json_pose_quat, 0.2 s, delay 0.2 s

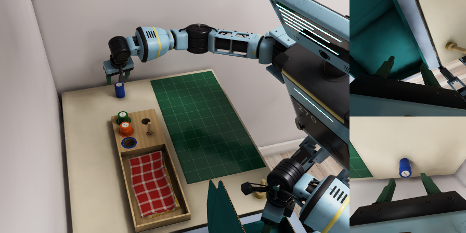R 586 -638 107, -1 -37 -93, 100 -1 -1, 68. L 451 196 130, 1 -1 -100, -81 -59 0, 69. Base. Camera 946 557 1066, -34 -64 -69, -89 46 1
{"right": {"position": [0.586, -0.638, 0.107], "rotation": [0.129, 0.699, 0.691, -0.135], "gripper": 0.068}, "left": {"position": [0.451, 0.196, 0.130], "rotation": [0.000, 0.890, -0.455, 0.006], "gripper": 0.069}, "base": [0.000, 0.000, 0.000]}

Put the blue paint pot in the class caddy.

{"right": {"position": [0.581, -0.655, 0.092], "rotation": [0.141, 0.708, 0.677, -0.146]}}
